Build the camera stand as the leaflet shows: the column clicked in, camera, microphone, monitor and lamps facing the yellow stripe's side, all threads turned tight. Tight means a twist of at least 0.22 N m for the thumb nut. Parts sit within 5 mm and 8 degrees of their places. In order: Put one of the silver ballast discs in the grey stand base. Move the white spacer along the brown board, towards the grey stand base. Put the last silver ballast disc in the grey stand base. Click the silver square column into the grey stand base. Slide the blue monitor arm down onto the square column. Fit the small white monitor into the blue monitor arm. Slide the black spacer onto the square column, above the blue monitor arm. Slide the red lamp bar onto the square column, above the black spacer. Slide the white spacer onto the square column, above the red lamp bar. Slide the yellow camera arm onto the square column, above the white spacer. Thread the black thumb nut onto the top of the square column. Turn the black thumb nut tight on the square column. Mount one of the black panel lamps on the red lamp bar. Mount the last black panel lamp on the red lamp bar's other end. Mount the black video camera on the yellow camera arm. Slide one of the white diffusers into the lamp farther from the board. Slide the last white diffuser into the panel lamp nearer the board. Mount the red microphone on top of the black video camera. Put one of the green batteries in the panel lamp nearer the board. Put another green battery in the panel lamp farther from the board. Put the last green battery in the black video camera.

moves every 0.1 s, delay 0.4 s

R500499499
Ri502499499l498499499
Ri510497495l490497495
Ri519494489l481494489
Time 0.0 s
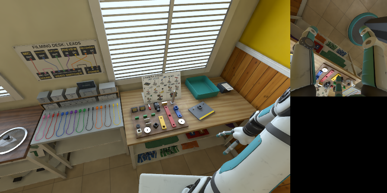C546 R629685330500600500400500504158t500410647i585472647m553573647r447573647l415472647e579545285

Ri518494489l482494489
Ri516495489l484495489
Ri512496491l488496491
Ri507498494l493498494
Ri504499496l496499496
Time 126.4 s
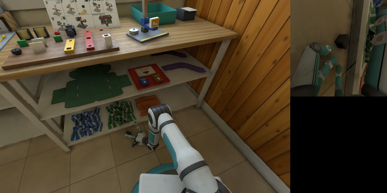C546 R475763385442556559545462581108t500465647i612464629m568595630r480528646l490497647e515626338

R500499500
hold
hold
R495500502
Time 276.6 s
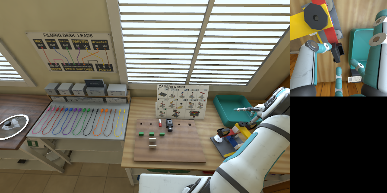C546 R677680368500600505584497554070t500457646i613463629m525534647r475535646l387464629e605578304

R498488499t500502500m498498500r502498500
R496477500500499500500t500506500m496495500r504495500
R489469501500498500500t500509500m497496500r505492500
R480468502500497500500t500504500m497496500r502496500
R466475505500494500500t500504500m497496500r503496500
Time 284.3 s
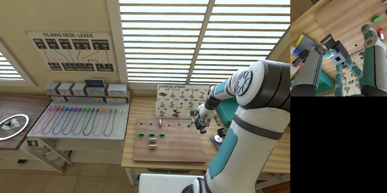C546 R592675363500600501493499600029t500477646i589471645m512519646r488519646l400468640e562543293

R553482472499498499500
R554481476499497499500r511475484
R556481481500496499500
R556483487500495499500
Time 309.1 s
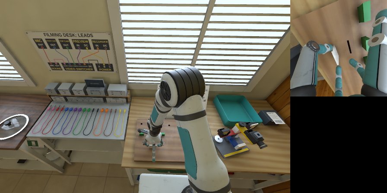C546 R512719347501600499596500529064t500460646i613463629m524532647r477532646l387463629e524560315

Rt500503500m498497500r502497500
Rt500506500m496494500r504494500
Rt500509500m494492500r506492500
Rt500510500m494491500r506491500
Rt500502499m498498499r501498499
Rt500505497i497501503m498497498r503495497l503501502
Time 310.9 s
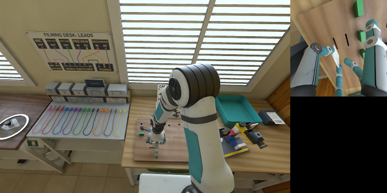C546 R518709346500600500596500529043t500469646i599468640m514519643r482528646l402468641e529553309

R558477495
R558477495500499499500l503501501
R558477495r504488496l503501501
R558476495500499499500
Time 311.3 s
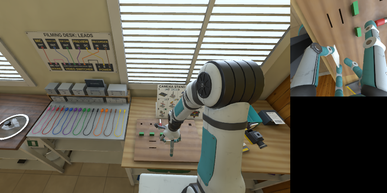C546 R541699345500600500596500529043t500469646i597469642m514519643r482528646l406470643e542545301

R558476496500498499500
R558477496
R558477498500498499500
R558477500500497499500
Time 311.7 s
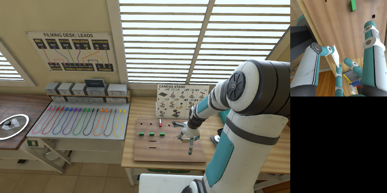C546 R566689343499600500595501530043t500469646i596469642m514519643r481528646l410471644e553540291

R558477504500496499500
R557477508499494499500
R555478514499492498500
R551480521500491499500
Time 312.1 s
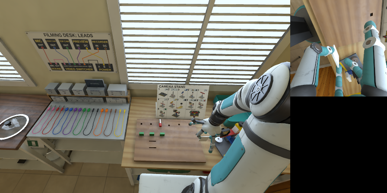C546 R588680342499600501595501533043t500469646i596469642m514519643r481528646l411471645e560538283

R542486522500491499500
R533494519500492499500
R521502512500494499500
R510509505
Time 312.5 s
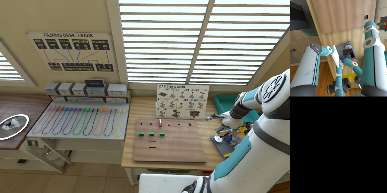C546 R613670345500600500591500541043t500469646i596469642m514519643r481528646l411471645e567540284

R503510501
hold
R499501499
hold
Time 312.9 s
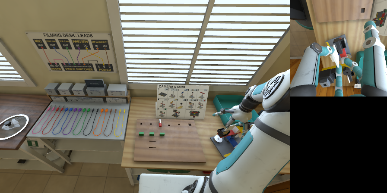C546 R627667353500600500586500552043t500469646i596469642m514519643r481528646l411471645e574545290

hold
hold
hold
R498498499
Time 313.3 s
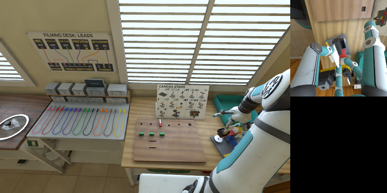C546 R628670354501600500586499552043t500469646i596469642m514519643r481528646l411471645e576546291

hold
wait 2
R500500498
R501500497501499502500
R501501496500499504500
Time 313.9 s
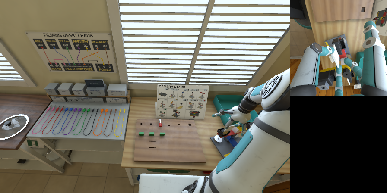C546 R628670354501600500586499552043t500469646i596469642m514519643r481528646l411471645e575546291

R502502497499500505500
R502504498499501505500
R502503499500500503500
R500502499
R498501500
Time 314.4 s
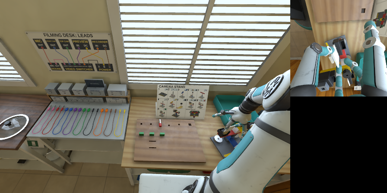C546 R628670353498600501585502553043t500469646i596469642m514519643r481528646l411471645e576547291

R498501501
R499502501
R500503500
hold
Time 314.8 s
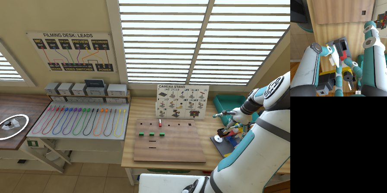C546 R629672353493600500585506552043t500469646i596469642m514519643r481528646l411471645e579548293

R501500499
R501501499501500498500
R499502499501500497500
R497503498501500497500
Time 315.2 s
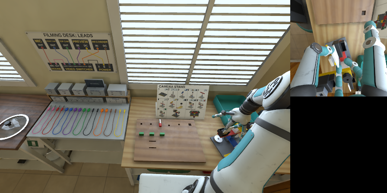C546 R629674354493600500585506552043t500469646i596469642m514519643r481528646l411471645e579549293

R497504497501500496500
R497504497501500496500
R497504498r504487495
R499504499500500499500
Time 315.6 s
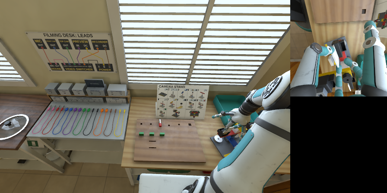C546 R629675354495600501585504552043t500469646i596469642m514519643r481528646l411471645e579549293

R500505499
R499505498
R499505498
R500504499
